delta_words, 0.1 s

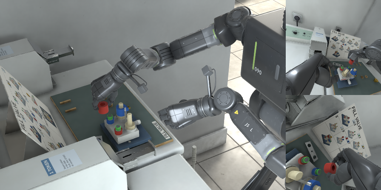R -173 1003 1320, -18 93 33, -86 1 -50, 19, tips 16 22 124, 15 68 126, 6 45 62, -10 43 56, -22 42 51. L 43 927 1184, -43 58 69, 85 0 53, 6, tips 15 -31 124, 15 -63 126, 6 -43 74, -10 -40 66, -21 -39 59. Base. Camera 1141, -2 59 81, 100 3 0

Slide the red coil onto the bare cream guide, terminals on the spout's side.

R right 12 up 8 near 5 tipaway 1 cw 10 close 15t501511497i501490497m500499501r500500500l500500500 L right 0 open 1t500500500i500500499m500500500r500500500l500500500 B500500500
